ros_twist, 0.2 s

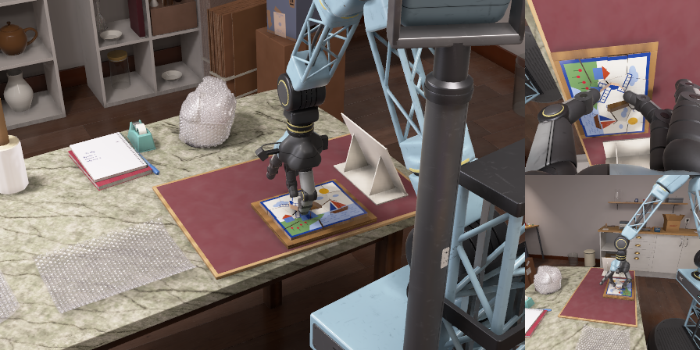R 575 -48 823, 3 0 -100, 95 -30 3, 39, tips 0 -33 176, 30 110 169, 0 29 178, -30 106 170. Base. Camera -690 913 1878, 70 -48 -53, -57 -82 -2

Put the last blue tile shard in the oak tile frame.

twist: {linear: {x: 0.019, y: -0.123, z: -0.012}, angular: {x: -0.03, y: 0.01, z: 0.29}}
gripper: {position: 0.024}
thumb: {thumb_x: 0.000, thumb_y: 0.000, thumb_z: 0.000}
index: {index_x: 0.000, index_y: 0.001, index_z: -0.006}
middle: {middle_x: 0.000, middle_y: 0.000, middle_z: 0.000}
ring: {ring_x: 0.000, ring_y: 0.000, ring_z: 0.000}
cmd_vel: {linear: {x: 0.000, y: 0.000}, angular: {z: 0.00}}
